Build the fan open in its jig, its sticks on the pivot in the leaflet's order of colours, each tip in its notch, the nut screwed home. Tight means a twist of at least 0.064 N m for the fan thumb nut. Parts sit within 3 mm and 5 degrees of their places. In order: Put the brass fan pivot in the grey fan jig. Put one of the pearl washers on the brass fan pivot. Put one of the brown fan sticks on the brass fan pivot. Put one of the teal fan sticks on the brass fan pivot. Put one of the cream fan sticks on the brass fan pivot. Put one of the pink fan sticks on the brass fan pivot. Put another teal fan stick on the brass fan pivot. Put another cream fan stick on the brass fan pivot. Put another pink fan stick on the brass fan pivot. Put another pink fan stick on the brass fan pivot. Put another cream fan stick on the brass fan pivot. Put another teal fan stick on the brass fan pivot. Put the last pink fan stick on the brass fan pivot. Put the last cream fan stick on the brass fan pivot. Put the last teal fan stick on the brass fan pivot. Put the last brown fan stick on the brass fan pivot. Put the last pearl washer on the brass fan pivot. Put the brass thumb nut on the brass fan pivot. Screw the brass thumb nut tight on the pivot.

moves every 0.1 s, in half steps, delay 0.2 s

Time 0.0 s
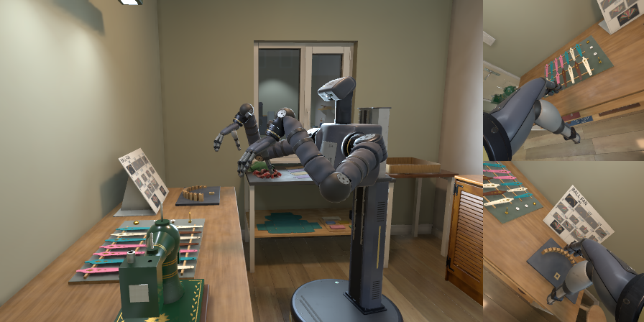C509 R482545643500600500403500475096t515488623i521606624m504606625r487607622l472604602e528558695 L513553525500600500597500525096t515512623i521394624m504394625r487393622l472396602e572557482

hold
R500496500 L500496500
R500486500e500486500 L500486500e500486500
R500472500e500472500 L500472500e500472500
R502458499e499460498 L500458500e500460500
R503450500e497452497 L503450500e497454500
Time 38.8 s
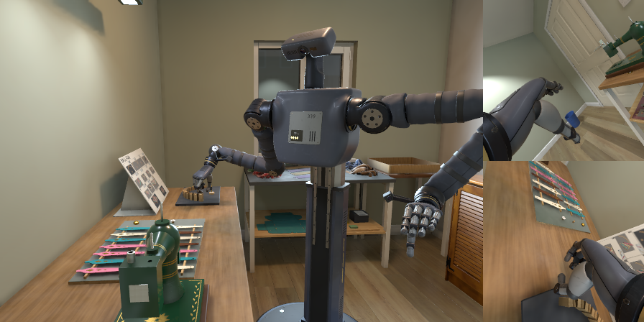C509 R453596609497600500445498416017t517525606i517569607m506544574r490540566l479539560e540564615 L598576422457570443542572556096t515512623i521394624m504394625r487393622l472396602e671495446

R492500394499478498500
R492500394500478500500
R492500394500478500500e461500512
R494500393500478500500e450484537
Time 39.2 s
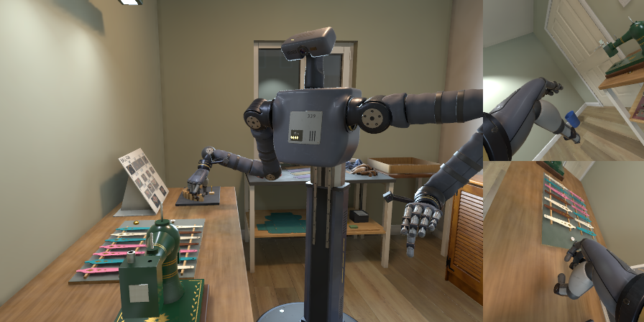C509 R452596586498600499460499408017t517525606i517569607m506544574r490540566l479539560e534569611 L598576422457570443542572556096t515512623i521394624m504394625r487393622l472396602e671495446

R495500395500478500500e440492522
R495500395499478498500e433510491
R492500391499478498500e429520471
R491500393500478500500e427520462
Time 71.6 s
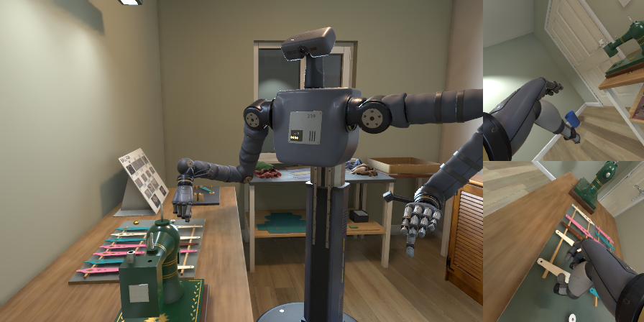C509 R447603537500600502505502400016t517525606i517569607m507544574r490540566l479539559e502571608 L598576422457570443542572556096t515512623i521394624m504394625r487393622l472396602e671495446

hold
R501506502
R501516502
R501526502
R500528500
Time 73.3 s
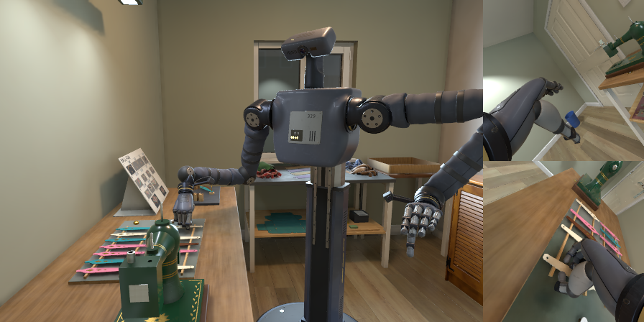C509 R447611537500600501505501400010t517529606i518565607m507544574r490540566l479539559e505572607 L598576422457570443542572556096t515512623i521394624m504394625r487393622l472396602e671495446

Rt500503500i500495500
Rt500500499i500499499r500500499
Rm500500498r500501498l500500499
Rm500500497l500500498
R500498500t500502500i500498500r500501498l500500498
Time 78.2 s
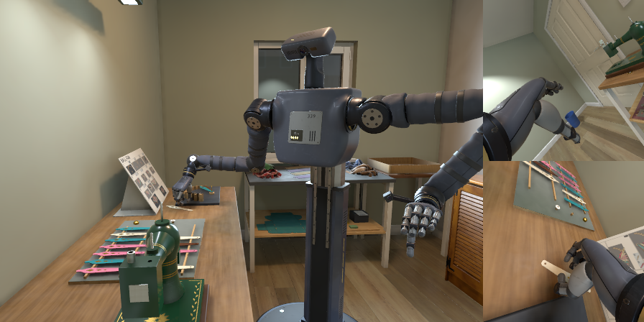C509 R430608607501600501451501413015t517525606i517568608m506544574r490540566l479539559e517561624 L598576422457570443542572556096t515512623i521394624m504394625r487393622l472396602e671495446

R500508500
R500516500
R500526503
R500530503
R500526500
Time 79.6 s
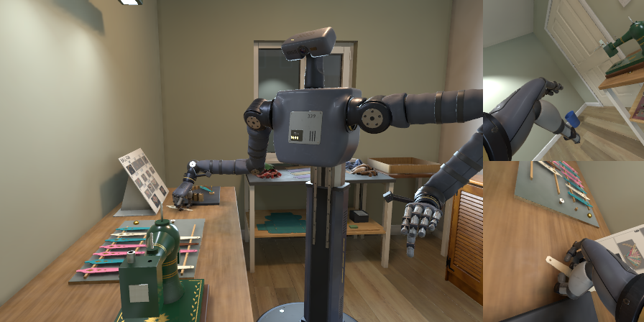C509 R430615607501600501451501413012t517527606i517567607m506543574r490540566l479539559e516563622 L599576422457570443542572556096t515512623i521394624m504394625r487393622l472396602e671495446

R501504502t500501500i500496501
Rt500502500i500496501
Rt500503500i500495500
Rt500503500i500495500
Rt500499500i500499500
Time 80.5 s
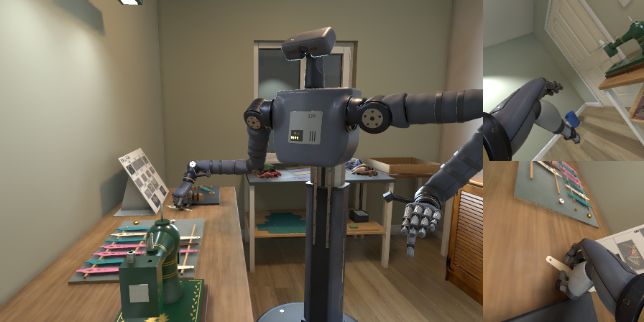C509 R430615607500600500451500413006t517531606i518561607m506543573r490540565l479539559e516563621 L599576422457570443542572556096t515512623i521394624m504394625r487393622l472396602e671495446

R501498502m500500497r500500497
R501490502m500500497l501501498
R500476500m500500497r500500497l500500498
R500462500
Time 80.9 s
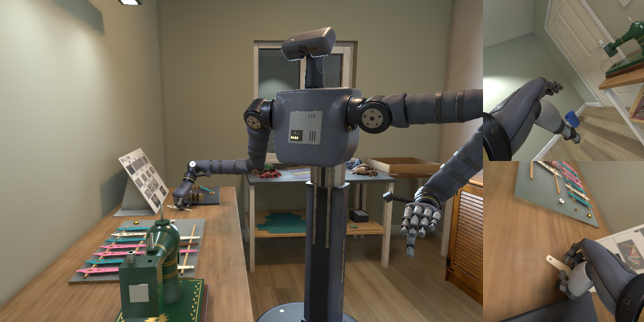C509 R430615607501600500451501413005t518532606i518561608m506543569r490540561l479540555e516563622 L598576422457570443542572556096t515512623i521394624m504394625r487393622l472396602e671495446

R503442500m500500497r500501498l500501498
R509428505
R532432520500502500500
R561446535500504500500m500501499r500501499
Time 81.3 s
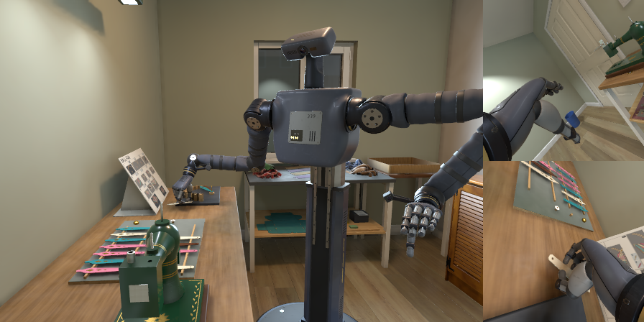C509 R431605607500600501451501413005t518532606i518561608m506544566r490541559l479540553e517561624 L598576422457570443542572556096t515512623i521394624m504394625r487393622l472396602e671495446

R583472546500506500500
R592492551500506500500e586490493
R595502554499506498500e585490486
R595502554499506498500e582486483
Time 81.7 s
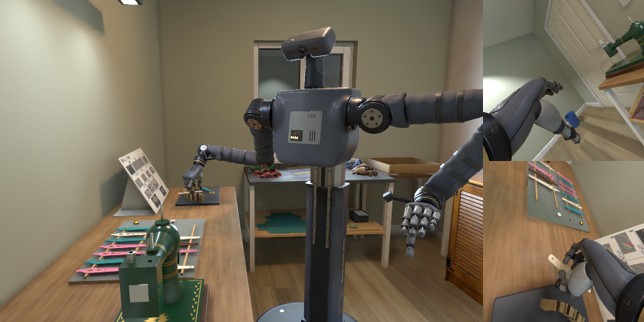C509 R445595615500600501448501414006t518532606i518561608m506544564r490542558l479541553e529556627 L598576422457570443542572556096t515512623i521394624m504394625r487393622l472396602e671495446

R595502554499506498500
R595502554500506500500
R595502554502506499500e564492470
R592502556502506499500e547506463
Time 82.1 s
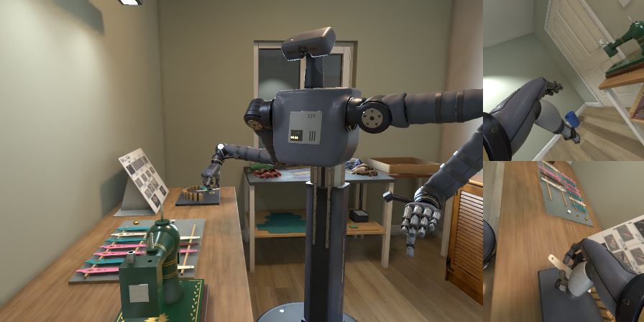C509 R465595627500600500445500417006t518532606i518561608m506544564r490542558l479541552e547553623 L598576422457570443542572556096t515512623i521394624m504394625r487393622l472396602e671495446

R587502560499506498500e529518460
R579502569500508497500e507526465
R558504582500510497500e479530484
R526504590500512497500e458520512
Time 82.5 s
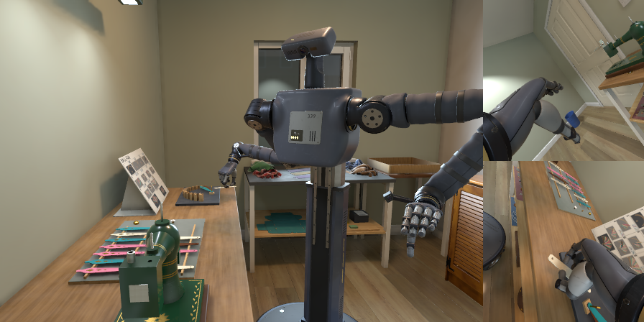C509 R485595640500600501440500420006t518532606i518561608m506544564r490542558l479541552e558554616 L599576422457570443542572556096t515512623i521394624m504394625r487393622l472396602e671495446

R477504587502512499500e444498542
R435504578502510499500e431486558
R410502560502510499500e420484557
R398500546502508499500e415486548
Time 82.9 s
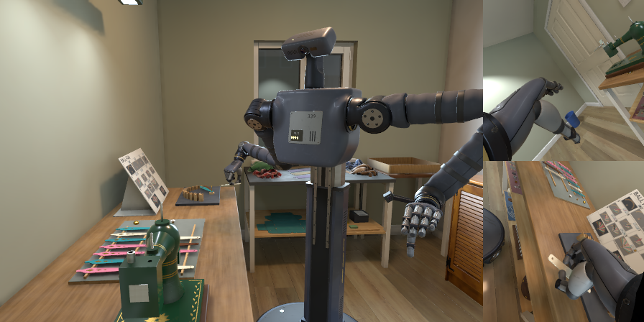C509 R487596658500600501434501425006t518532606i518561608m506544564r490542558l479541552e551557617 L599576422457570443542572556096t515512623i521394624m504394625r487393622l472396602e671495446

R393500538502506499500
R394500529502506499500
R403500524503506500500
R419500518
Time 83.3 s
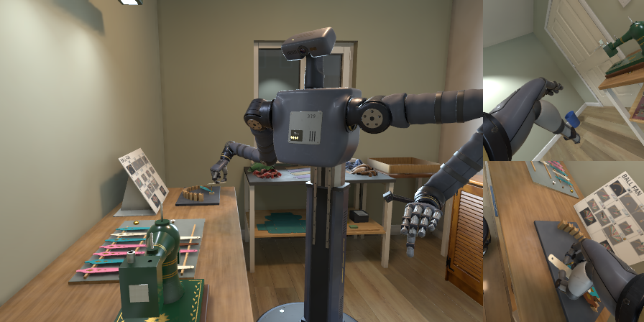C509 R469597667501600500430501429006t518532606i518561608m506544564r490542558l479541552e533554628 L598576422457570443542572556096t515512623i521394624m504394625r487393622l472396602e671495446

R444500511
R467498507
R485498504501502502500
Rt499503499
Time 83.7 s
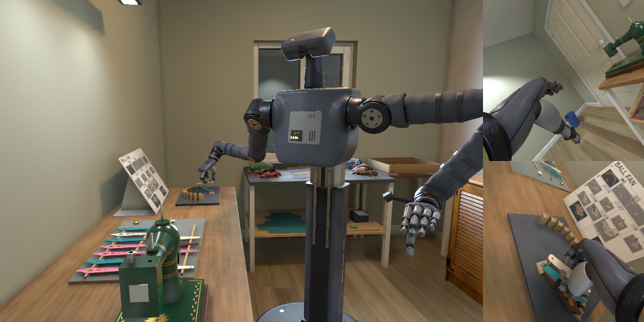C509 R451597671501600501428501430006t518532606i518561608m506544564r490542558l479541552e519550633 L598576422457570443542572556096t515512623i521394624m504394625r487393622l472396602e671495446

hold
hold
R500502500503500503500
R500502500504500505500t500502498m500500501
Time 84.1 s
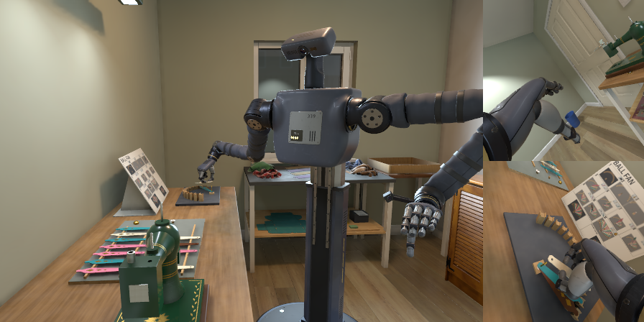C509 R450597672501600501428501431006t517532607i518561608m506544564r490542558l479541552e517550633 L598576422457570443542572556096t515512623i521394624m504394625r487393622l472396602e671495446

R502502499505500506500t500502499i500497499m500500502r500500501l500500501
R503502500508500506500t500501499
R503502500509500508500m500500502r500500502l500499502
R502502499508500509500m500499502
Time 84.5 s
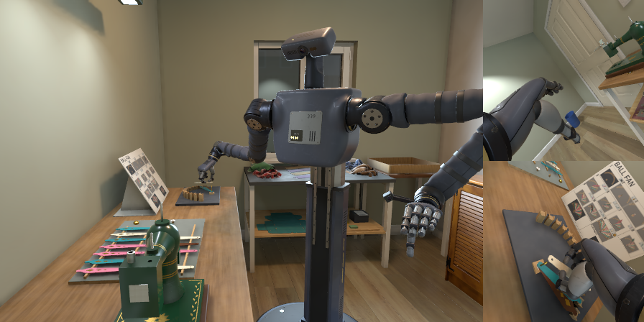C509 R450597672497600504428501431006t517532607i518561608m506544566r490542558l479541553e519551632 L598576422457570443542572556096t515512623i521394624m504394625r487393622l472396602e671495446

R503504500506500508500r500499502
R501504502506500508500i501498499m500500502l500500501
R501502502506500508500
R503502500506500508500
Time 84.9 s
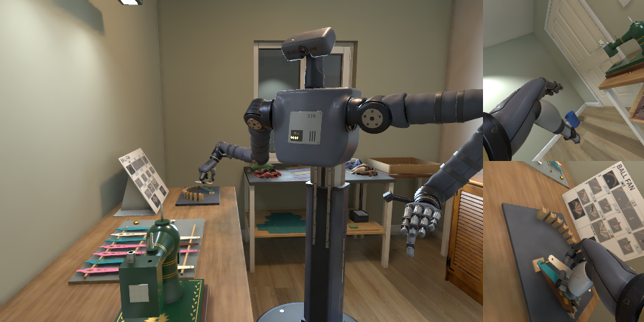C509 R450598672491599510428501431005t517532607i518561608m506543568r490541561l478540555e522553630 L598576422457570443542572556096t515512623i521394624m504394625r487393622l472396602e671495446

R502502499506500508500i500498499m500500501r500500501l501500501
R500504500505500506500
R500506500
R500506500
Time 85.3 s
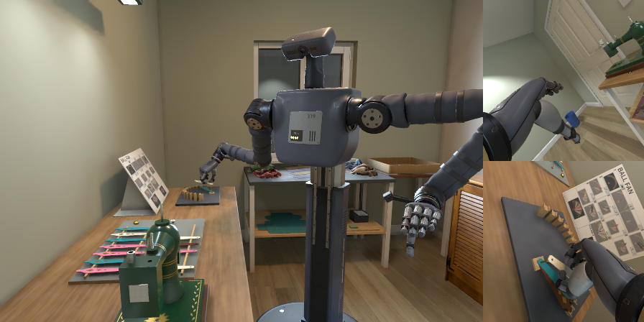C509 R451598672486598515427500431006t517532607i518561608m506544569r490541562l479540556e525556628 L598576422457570443542572556096t515512623i521394624m504394625r487393622l472396602e671495446

R500508500
R500508500
R500506500
R500506500
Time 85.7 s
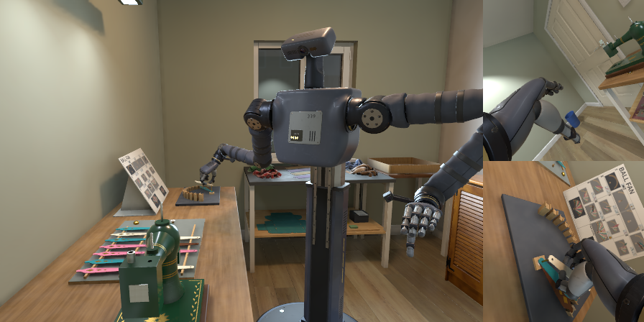C509 R450600673485598516427500431006t517532607i518561608m506544569r490541562l479540556e526556627 L598576422457570443542572556096t515512623i521394624m504394625r487393622l472396602e671495446

R500506500
R500508500
R500508500
R500508500
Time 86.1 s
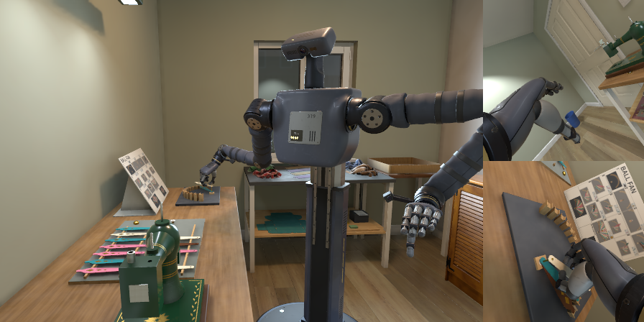C509 R450601673485598516428500431006t517532607i518561608m506544569r490541562l479540556e525557627 L598576422457570443542572556096t515512623i521394624m504394625r487393622l472396602e671495446

R500506500
R500506500
hold
hold
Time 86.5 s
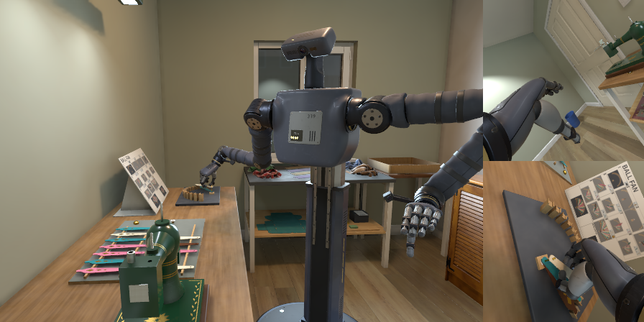C509 R451603673485598516427500431006t517532607i518561608m506544569r490541562l479540556e525557627 L598576422457570443542572556096t515512623i521394624m504394625r487393622l472396602e671495446

hold
R500494500503502503500
R502488499504504505500
hold
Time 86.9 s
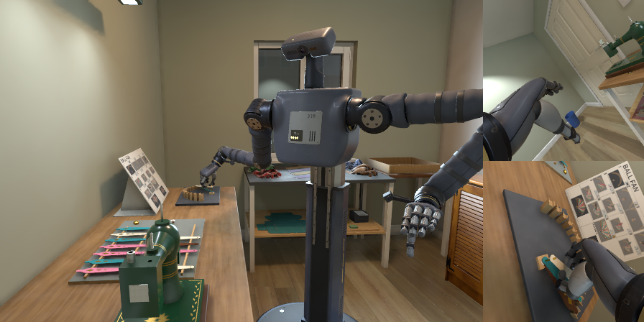C509 R450603673485598516427500431006t517532607i518561608m506544569r490541562l479540556e525557627 L598576422457570443542572556096t515512623i521394624m504394625r487393622l472396602e671495446

hold
R500502500
R498506501
R500508500
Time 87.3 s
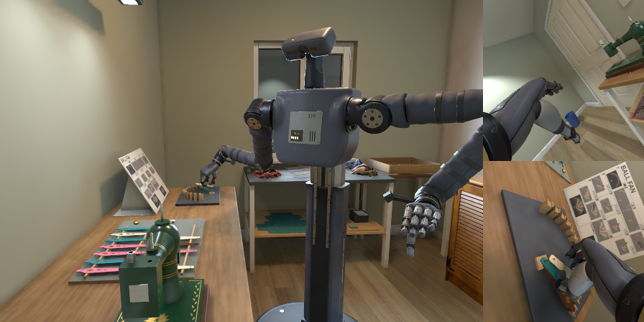C509 R451601672483597518426500432006t517532607i518561608m506544569r490541562l479540556e527558626 L599576422457570443542572556096t515512623i521394624m504394625r487393622l472396602e671495446

R499506498
R500504500
hold
hold
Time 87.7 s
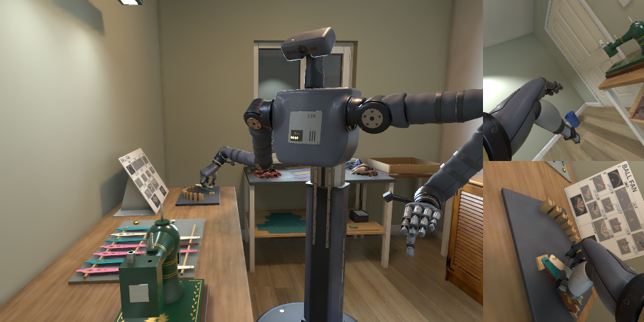C509 R451603672483597517426500432006t517532607i518561608m506544569r490541562l479540556e526558626 L598576422457570443542572556096t515512623i521394624m504394625r487393622l472396602e671495446

hold
R500508500504500502500
R500518500507500505500
R502522499505500506500
R502520499505500506500
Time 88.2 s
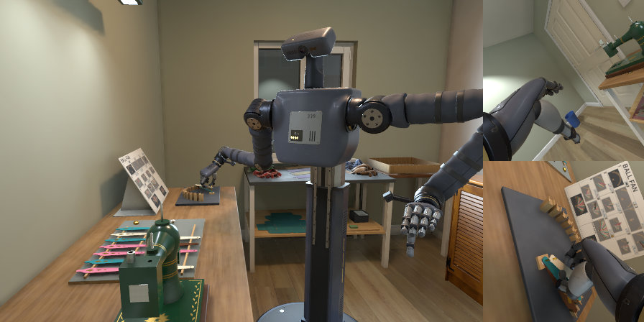C509 R451604673483597519426500432006t517532607i518561608m506544569r490541562l479540556e527559625 L598576422457570443542572556096t515512623i521394624m504394625r487393622l472396602e671495446

R502514499
hold
hold
hold
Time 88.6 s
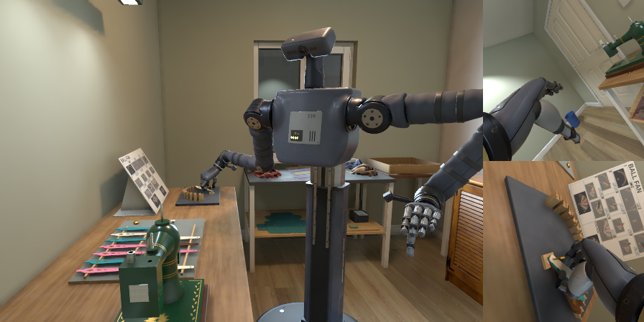C509 R451607672479595522426499432006t517532606i518561608m506544569r490541562l479540556e528561623 L598576422457570443542572556096t515512623i521394624m504394625r487393622l472396602e671495446

Rt501500500i500499500
Rt500499500i500501500
Rt500497501i500502500
Rt500495502i500504500
Rt500495501i500505500
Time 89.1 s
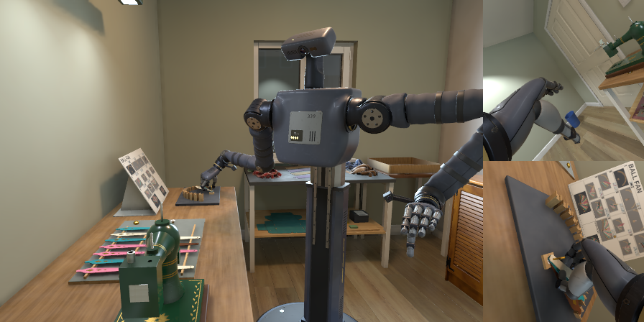C509 R451608672479595522426499432006t517532606i518562608m506544569r490541562l479540556e528561623 L599576422457570443542572556096t515512623i521394624m504394625r487393622l472396602e671495446

Rt500493501i499506500m500500502r500500502l500500502
Rt500493500m500500503
Rm500500504l500499502
Rt500500499r500500502
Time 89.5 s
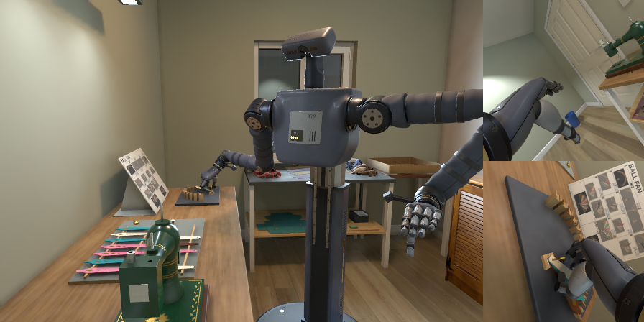C509 R451607672479595522426500432014t517527607i518567608m506544570r491541562l479540556e528561623 L599576422457570443542572556096t515512623i521394624m504394625r487393622l472396602e671495446

Rl500499501
Rt500502500l500500501
R498498501t500501500
R498488501t500501500
R500474500
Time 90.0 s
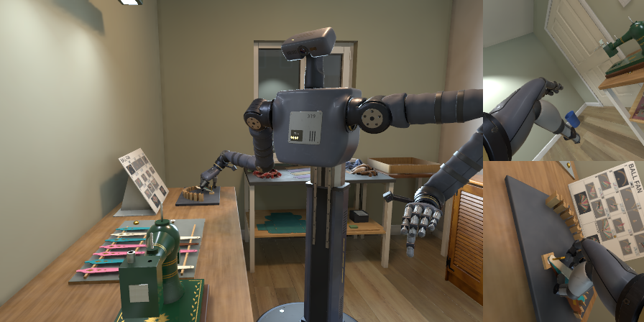C509 R451608672479595522426499432018t517524606i517569608m506544574r491541565l479539559e528561623 L598576422457570443542572556096t515512623i521394624m504394625r487393622l472396602e671495446

R500452497e504494505
R498438488500498500500
R490452454499494498500
R482476419497490497500
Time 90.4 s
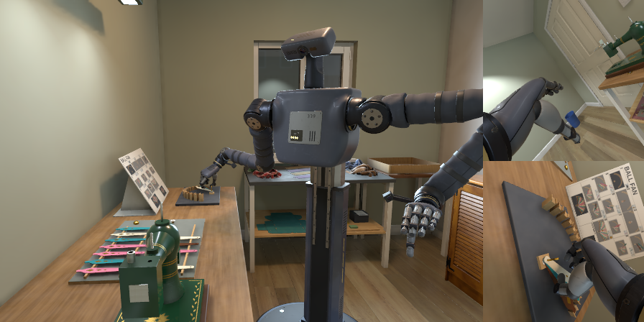C509 R450602672479595522426499432017t517525606i517569608m506544574r491541565l479539559e528560623 L598576422457570443542572556096t515512623i521394624m504394625r487393622l472396602e671495446

R478494399496486495500
R475500393496486495500
R477502394495486497500
R475500396495486497500e494526471
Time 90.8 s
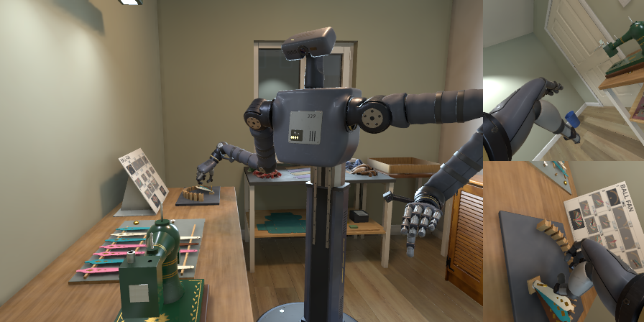C509 R447595657480596520431500427017t517525606i517569608m506544574r491541565l479539559e531562620 L599576422457570443542572556096t515512623i521394624m504394625r487393622l472396602e671495446

R475500396496486495500e490524472
R477502394496486495500e488520473
R477502394496486495500e486518478
R477500394496486495500e482518479
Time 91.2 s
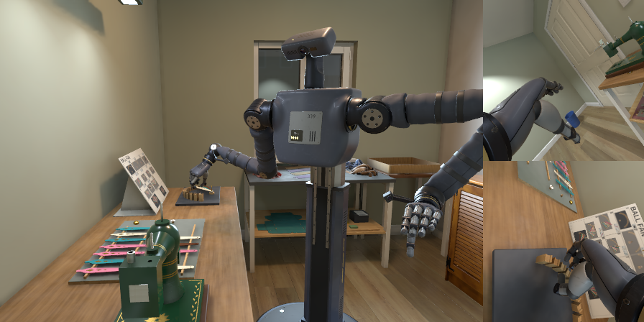C509 R442595634481597515439500421017t517525606i517569608m506544574r491541565l479539559e530568614 L599576422457570443542572556096t515512623i521394624m504394625r487393622l472396602e671495446

R475500396497486497500e476518478
R475500396497486497500e474516478
R475500396496486495500e469516479
R477500394496486495500e465514477
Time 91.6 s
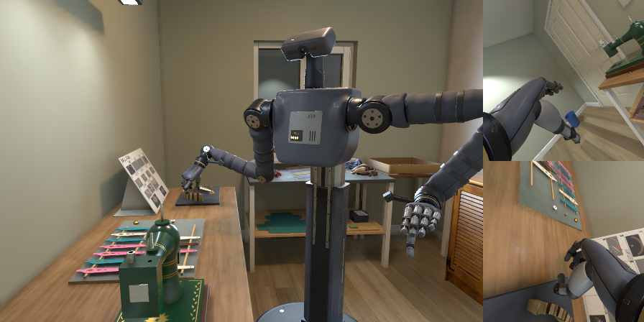C509 R437596611483598512448501415017t517525606i517569608m506544574r491541565l479539559e527572609 L599576422457570443542572556096t515512623i521394624m504394625r487393622l472396602e671495446

R477500394496486495500e461514475
R477500394497486497500e457514474
R477500394499486496500e453514472
R477500394498486494500e449510470
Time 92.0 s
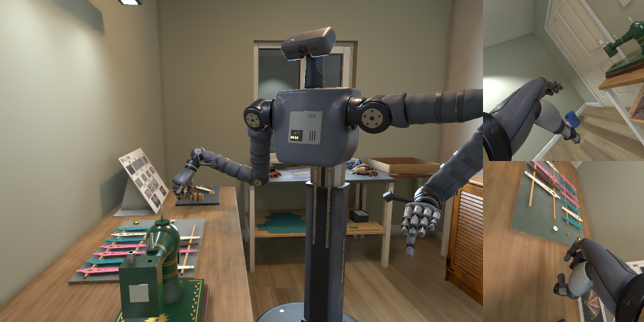C509 R432596587485599508457501410017t517525606i517569608m506544574r491541565l479539559e519575604 L598576422457570443542572556096t515512623i521394624m504394625r487393622l472396602e671495446

R475500396496486495500e446508467
R475502396497486497500e445508463
R477500394499486496500e444506458
R477498394499486496500e441502455
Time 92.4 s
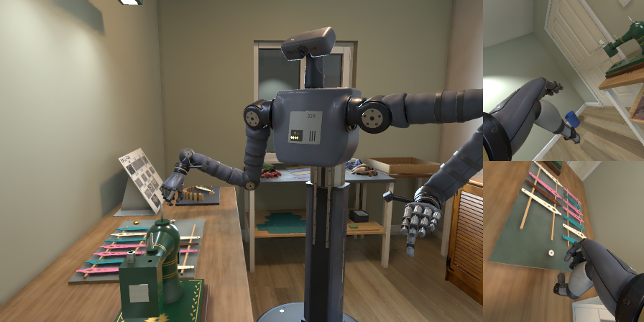C509 R426596564488599505467501406017t517525606i517569608m506544574r491541565l479539559e508577598 L598576422457570443542572556096t515512623i521394624m504394625r487393622l472396602e671495446

R477500394497486497500e443500451
R477500394497486497500e442498447
R477500394498486494500e444494443
R477500394498486494500e443490438
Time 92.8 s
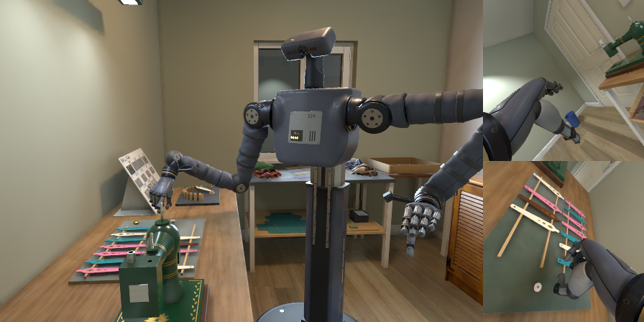C509 R421596541491600504477502403017t517525606i517569608m506544574r491541565l479539559e496578588 L598576422457570443542572556096t515512623i521394624m504394625r487393622l472396602e671495446

R475500396499486496500e446486436
R477500394499486496500e449482430
R475500393497486497500
R475500393497486497500
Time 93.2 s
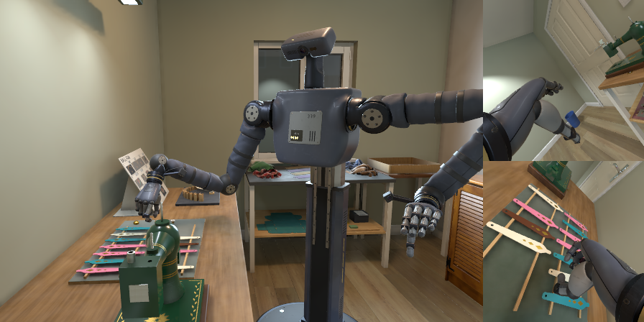C509 R416596518495600503488502401017t517525606i517569608m506544574r491541565l479539559e483576575 L598576422457570443542572556096t515512623i521394624m504394625r487393622l472396602e671495446

R477500394499486496500
R478502399500488497500
R480518415499490498500
R487532438499492498500
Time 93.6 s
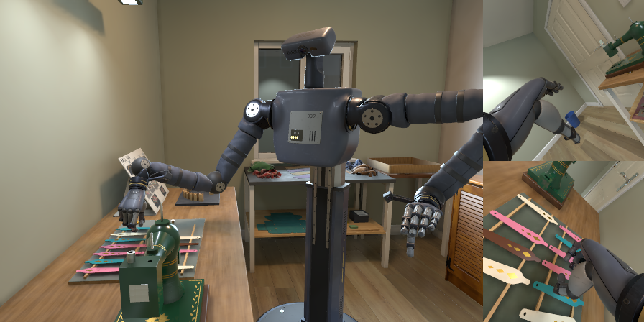C509 R411596495499600502499502400017t517525606i517569608m506544574r491541565l479539559e472569558 L598576422457570443542572556096t515512623i521394624m504394625r487393622l472396602e671495446

R494536465499496498500
R498528488
R500516500
hold
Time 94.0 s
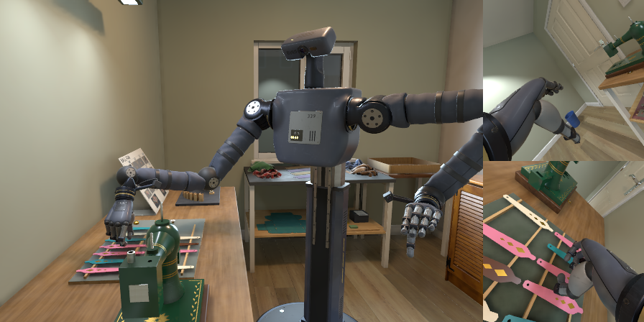C509 R408602481500600503505503400017t517525606i517569608m506544574r491541565l479539559e467563548 L598576422457570443542572556096t515512623i521394624m504394625r487393622l472396602e671495446

hold
hold
R500508500
R500516500
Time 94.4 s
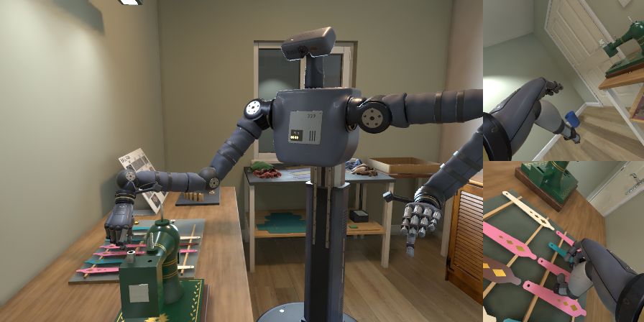C509 R408604480500600502505502400017t517525606i517569608m506544574r491541565l479539559e467564548 L598576422457570443542572556096t515512623i521394624m504394625r487393622l472396602e671495446

R501524502
R503528500
R503524500
R502518499
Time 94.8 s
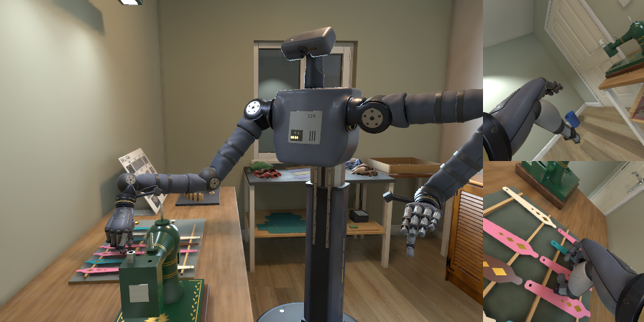C509 R408608481500600502505502400017t517525606i517569608m506544574r491541565l479539559e468564548 L598576422457570443542572556096t515512623i521394624m504394625r487393622l472396602e671495446

R500510500
hold
hold
hold
Rt500504500i500495500
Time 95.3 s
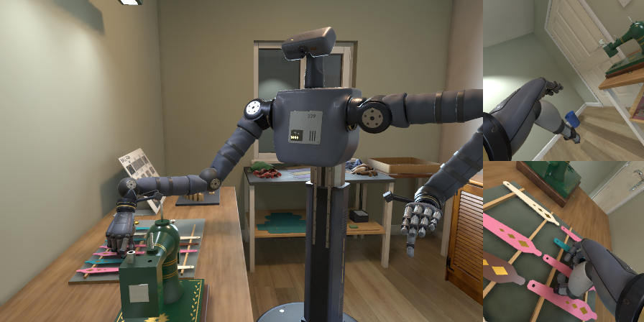C509 R408611480500600502505502400017t517525606i517569608m506544574r491541565l479539559e468565548 L599576422457570443542572556096t515512623i521394624m504394625r487393622l472396602e671495446

hold
Rt500504500i500495500
Ri501495500
Rt500502500i501495500
Rt500502500i501494500
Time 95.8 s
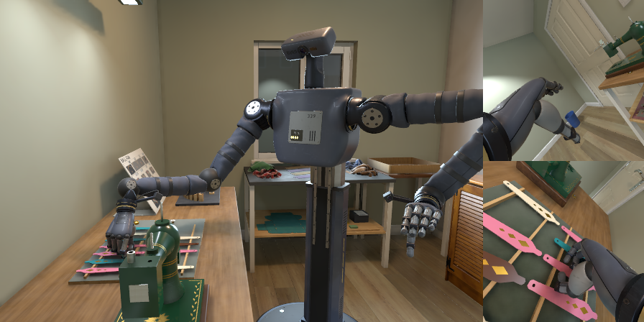C509 R408611481500600502505502400010t517529606i517564608m506544574r491541565l479539559e468565548 L598576422457570443542572556096t515512623i521394624m504394625r487393622l472396602e671495446

Rt500503500i500497500
Rt500500499i500499498
Ri500499498m500500498r500500499l500500499
Rr499500498l500500498
